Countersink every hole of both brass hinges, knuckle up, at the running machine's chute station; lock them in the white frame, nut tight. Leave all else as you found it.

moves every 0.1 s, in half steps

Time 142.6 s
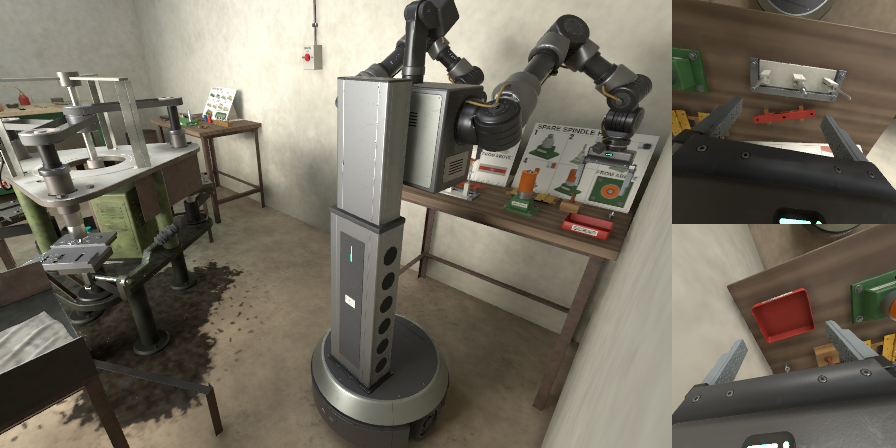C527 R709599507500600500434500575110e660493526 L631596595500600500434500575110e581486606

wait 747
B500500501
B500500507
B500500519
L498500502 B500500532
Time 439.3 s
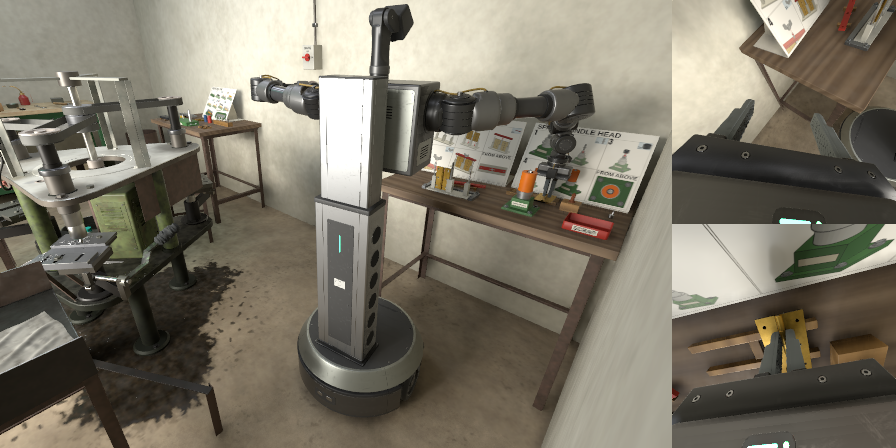C527 R716632577500600500573500432007e686537531 L531586681577563506477536409080e418537658

hold
hold
R500482500 L510502495
R500460500 L519504490498500502500
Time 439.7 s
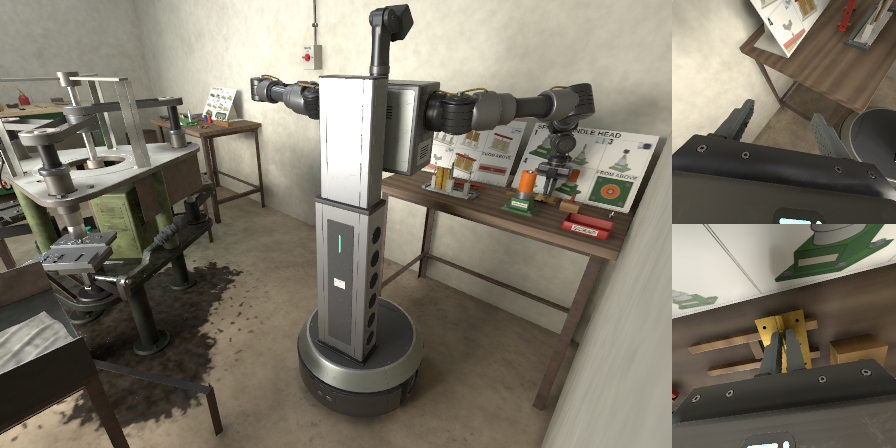C527 R716632577500600500573500432007e685536531 L532586680577563506477536409080e418537658

R498432502 L531506483496500502500
R491418507500504500500 L538506476494500503500
R462430526500512500500 L547508471492500503500
R432458545498522500500 L555510469490498505500
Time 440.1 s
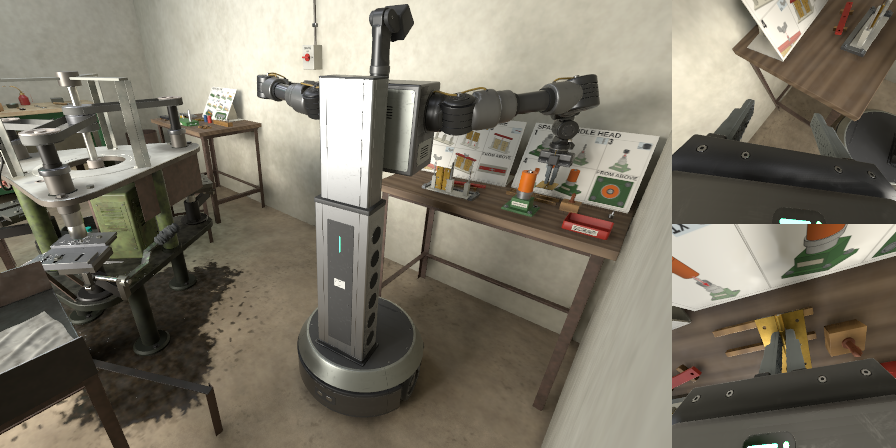C527 R714618579500600501571500429007e685529528 L539588676576565503477532408080e425534664

R411482559498530502500 L561512466490498505500
R408492563500532502500 L563512464490498505500e570474541
R404494564500532502500e490484543 L563512464492500505500
R403494562500532500500e487478551 L563510464492500505500
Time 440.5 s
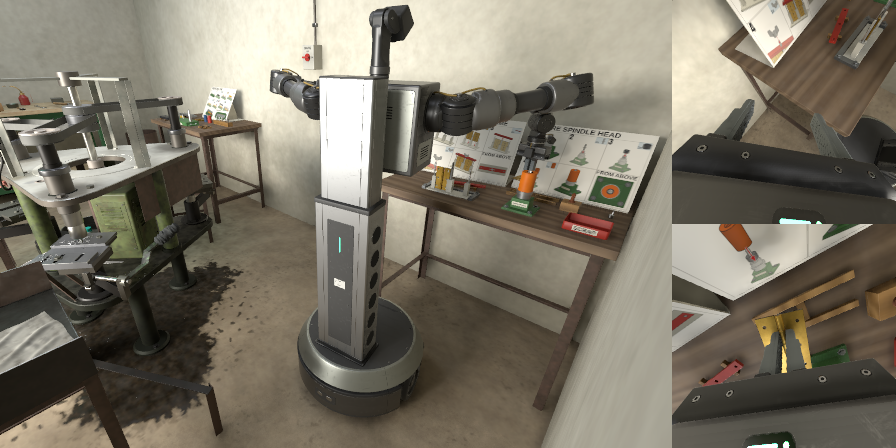C527 R696616591500600500555500416007e684528534 L551590669573568500477525406080e439530673

R404492564500532500500e484478560 L563510464492500505500
R406494565500532502500 L561512464490498503500
R404494566500532502500e478488566 L563512464490498503500
R406496563500532502500e473482571 L561512464490498505500
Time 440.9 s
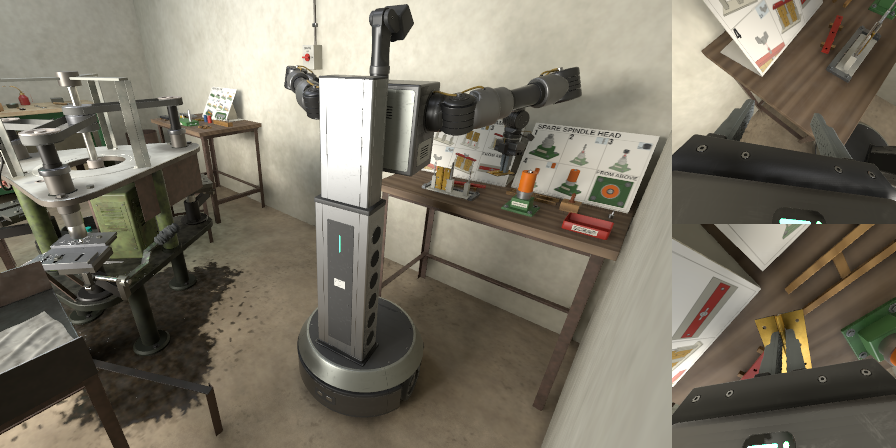C527 R677614603500600500535500406007e680525546 L564593662571570496477518404080e456527679

R405494561500532500500e469484573 L563510464492500505500
R406494563500532500500e467492574 L561510464492500505500
R404494564500532500500 L563512464490500503500
R406494563500532502500 L561510464490498503500
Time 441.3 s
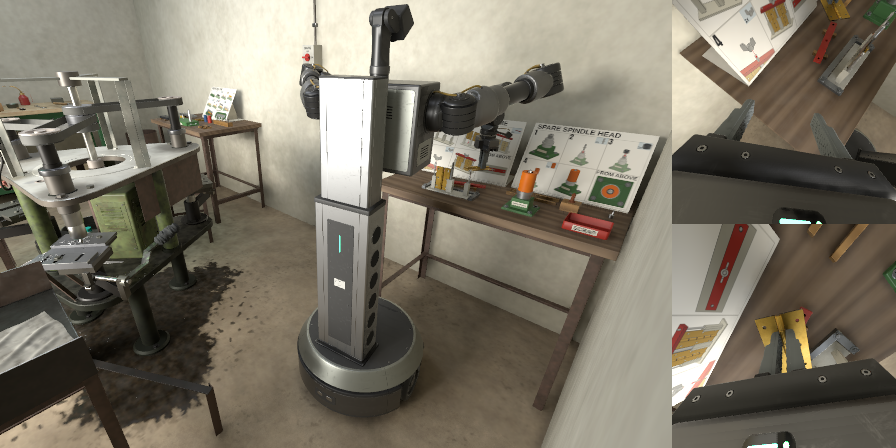C527 R658613616500600500513500401007e673522561 L577595655569572492477512403080e473525682

R406494563500532502500e451488575 L561510464492498505500
R406494563500532502500e445484576 L561510464492498505500
R405494561500532500500e441492576 L561512462492500505500
R407498559500532500500e443506572 L561514464490500505500
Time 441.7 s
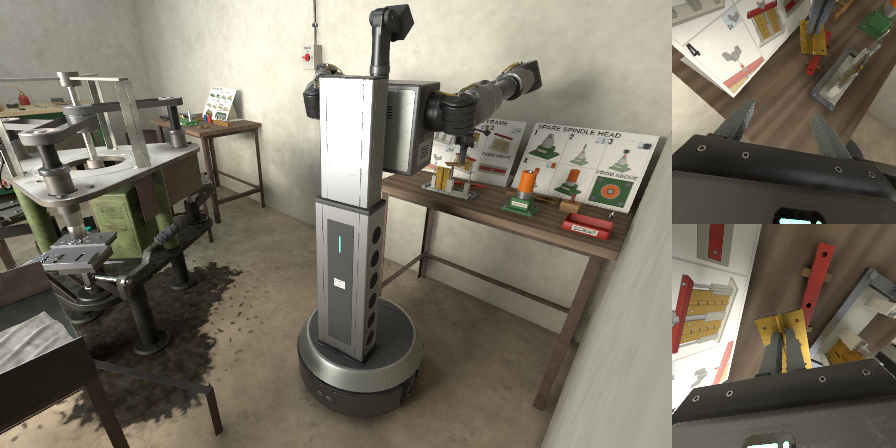C527 R639613628499600500491500400007e663521577 L589597648567573488477505403080e490525683

R426522549500526500500e452524561 L561524468492500503500
R449546535502518500500e466538545 L556534475494498503500
R473556517e484540526 L548546479
R491546507 L543548484498500500500
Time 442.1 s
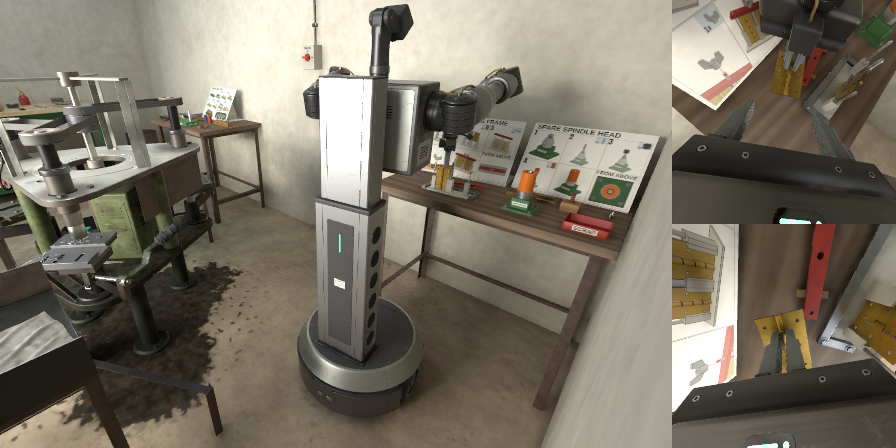C527 R628618636500600500478500402007e655527587 L599602643565574486478500402080e504529681

R500526500 L533548489
R500510500500500500500 L525542494
L518532494
R500498498 L512522497
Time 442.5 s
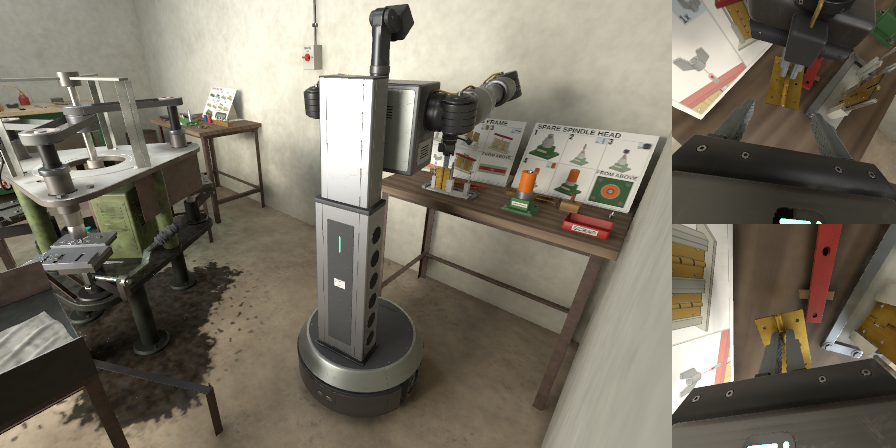C527 R628623636500600500478500403007e655529587 L606612641565574485478500403080e510537680

L506512497
hold
hold
hold
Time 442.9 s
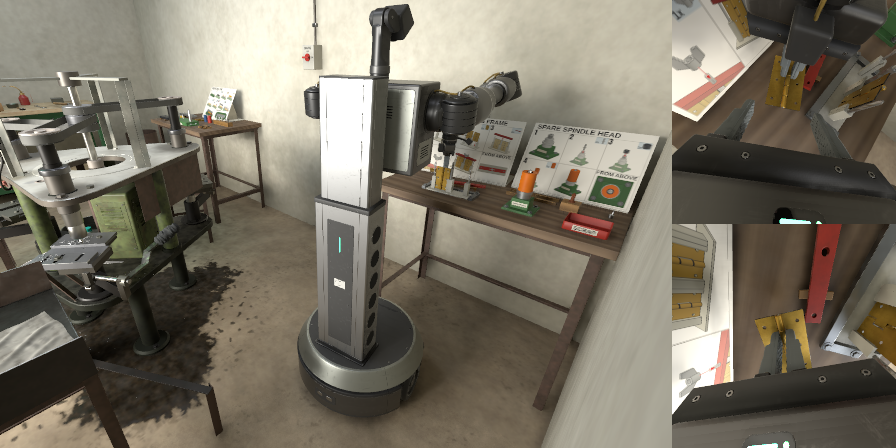C527 R628623636500600500478500402007e655529587 L607614641565574485478500403080e511538680

hold
hold
hold
hold
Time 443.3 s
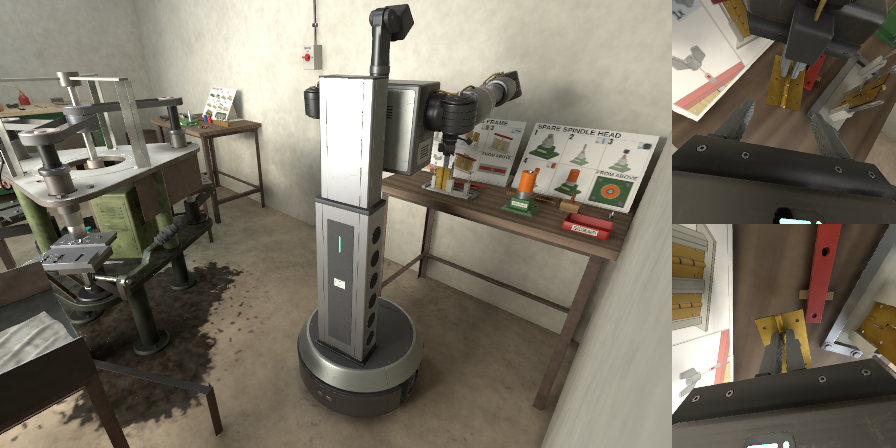C527 R628623636500600500478500402007e655529587 L607614641565574485478500403080e511538680

hold
hold
hold
hold
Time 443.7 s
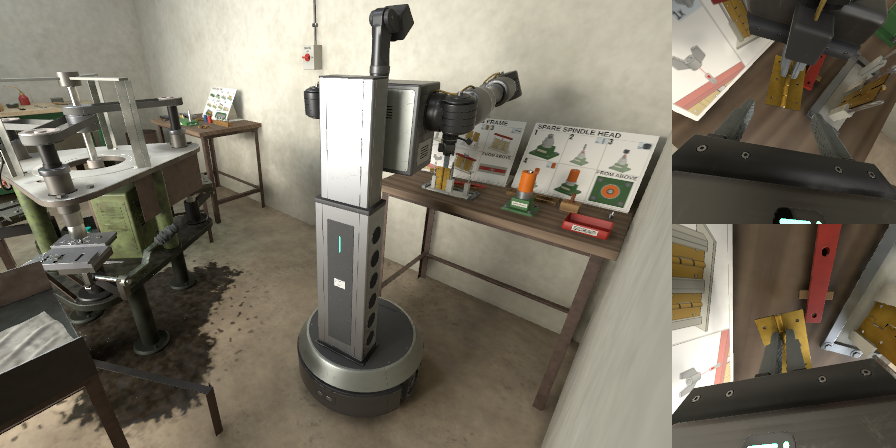C527 R628623636500600500478500402007e655529587 L607614641565574485478500403080e511538680

hold
hold
hold
hold
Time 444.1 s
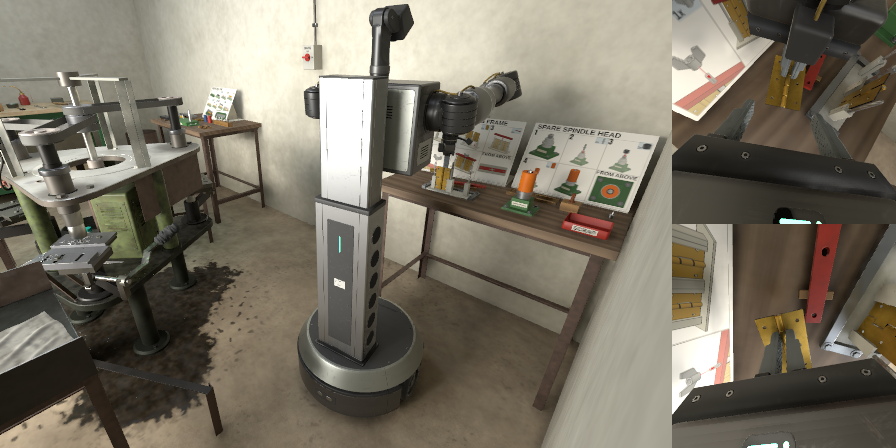C527 R628623636500600500478500402007e655529587 L607614641565574485478500403080e511538680

L508510497500500500496
L518522494
L529536491500500500497
L533540491
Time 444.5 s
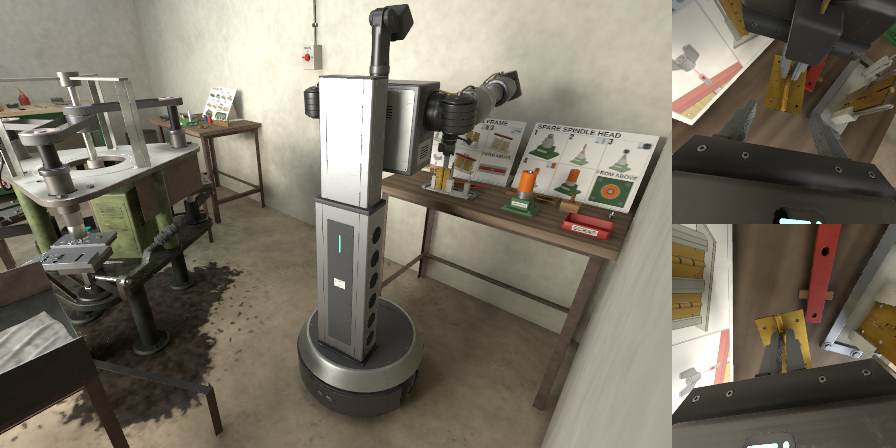C527 R628623636500600500478500402007e655529587 L610618640565574485478500403074e514541679

L531536493500498498500
L524528494
L518522496
L516518494
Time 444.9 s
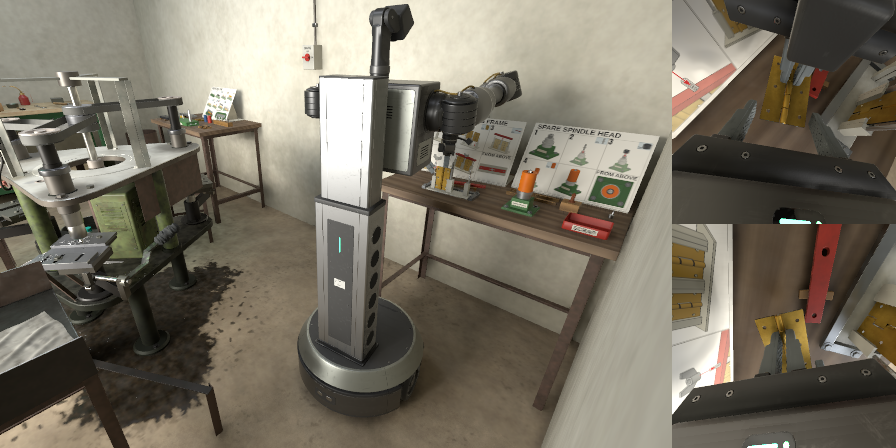C527 R628623636500600500478500402007e655529587 L615624639566574485478500402074e519547677

L510510497
L504504498
hold
L500500500500500500496
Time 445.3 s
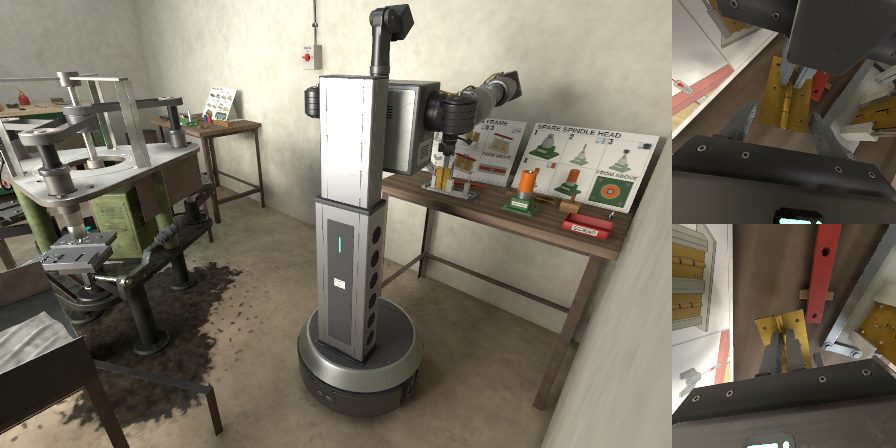C527 R628623636500600500478500402007e655529587 L617625639566574485478500402074e520548677

hold
L500500500500500500496
L500500498500500500496
hold
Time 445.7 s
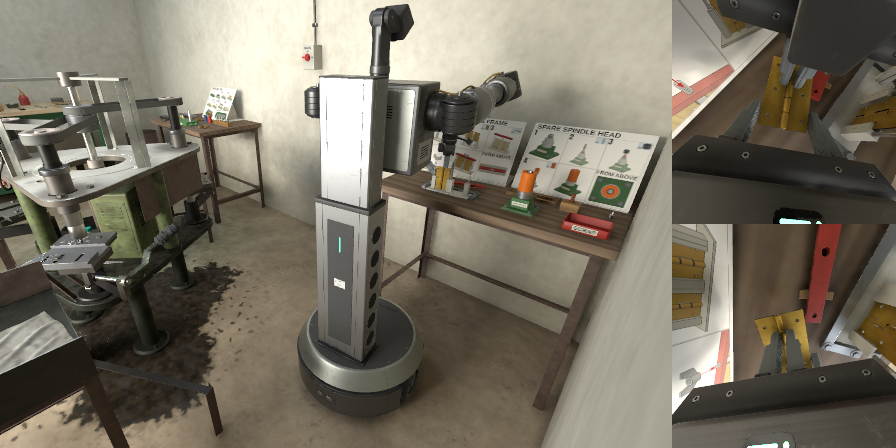C527 R628623636500600500478500402007e655529587 L617625639566574485478500402066e520548677

L500498500500500500496
L500498500
L500498500500500500496
hold
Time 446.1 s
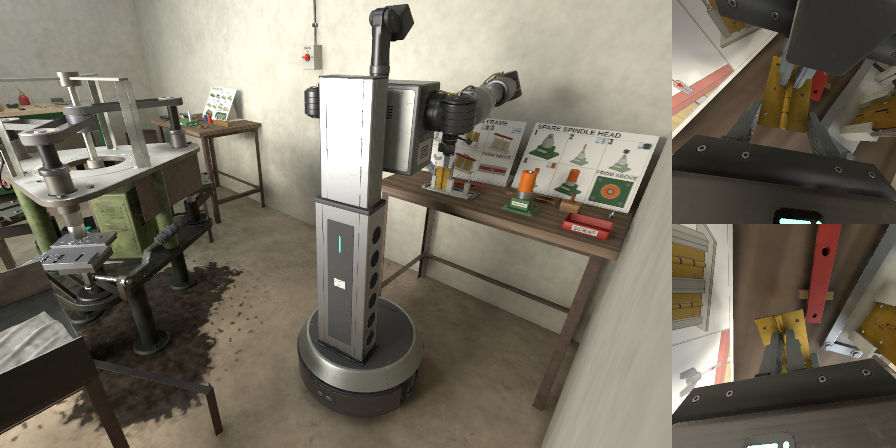C527 R628623636500600500478500402007e655529587 L617625639566574485478500402062e520548677

L500500500500500500496
L500500500500500500505
hold
hold
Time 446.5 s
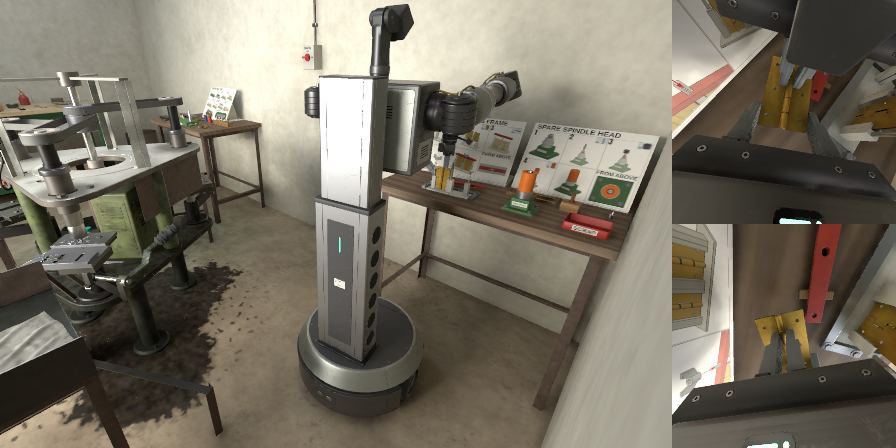C527 R628623636500600500478500403007e655529587 L617625639566574485478500402062e520548677

L496500500
L494498501
hold
hold
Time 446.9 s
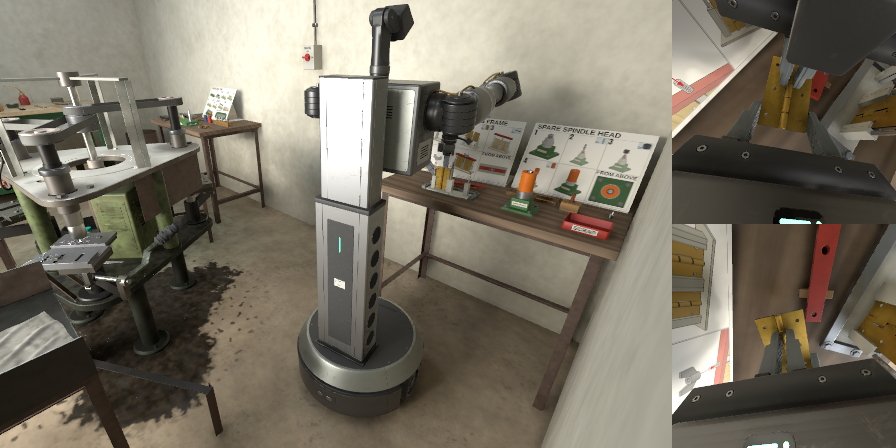C527 R627623636500600500478500402007e655529587 L616625639566574485478500402062e520548677

hold
hold
hold
hold
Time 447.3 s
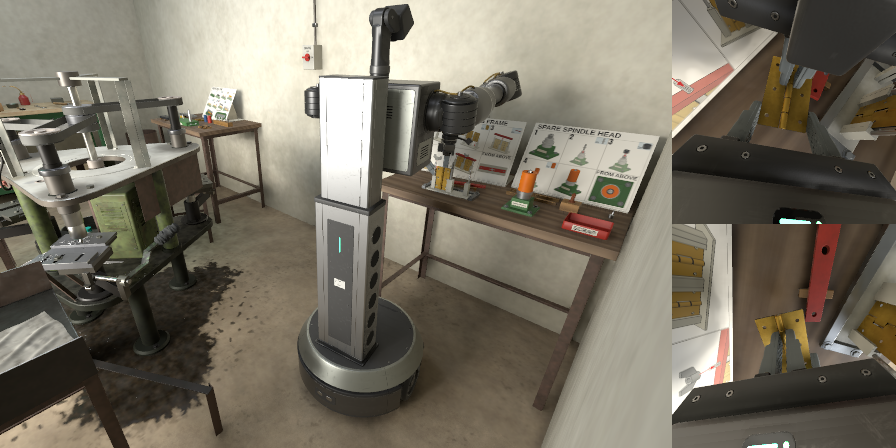C527 R627623636500600500478500402007e655529587 L616625639566574485478500402062e520548677

hold
R502500500500502500518
hold
hold
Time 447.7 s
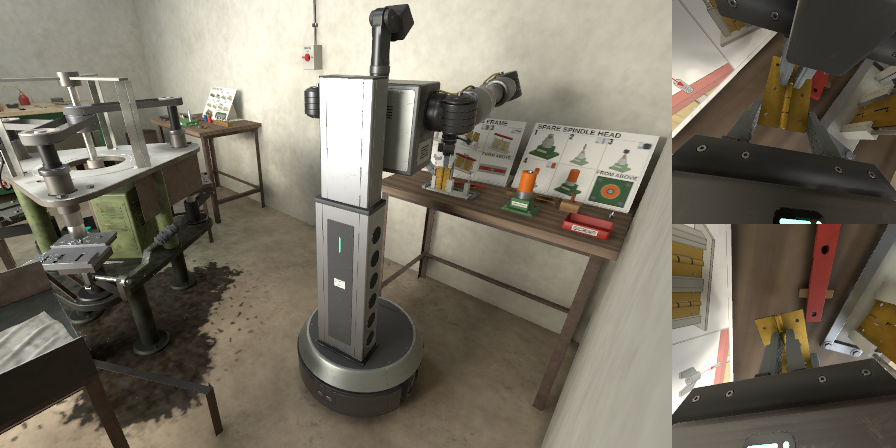C527 R627623636499600500477500403007e655529587 L616625639566574485478500402062e520548677

hold
hold
L500500500
R500496500
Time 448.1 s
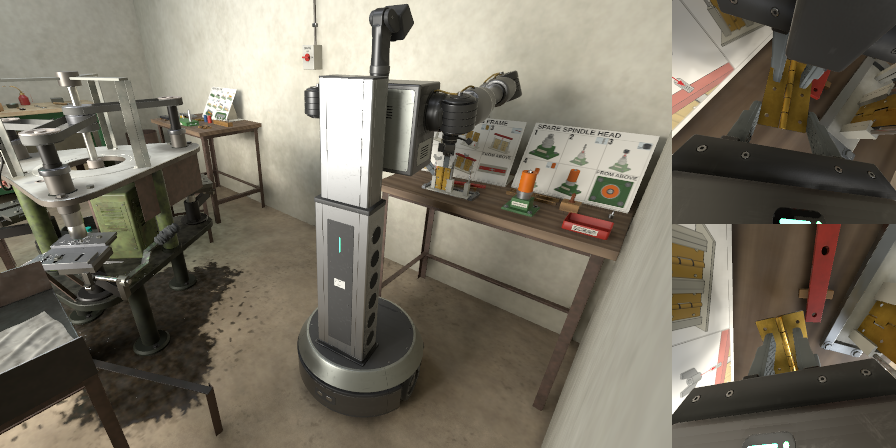C527 R628623636500600500477500403025e655529587 L616625639566574485478500402062e520548677

R500482500
R500462498
R493438491
R486424477500502500500e498432482
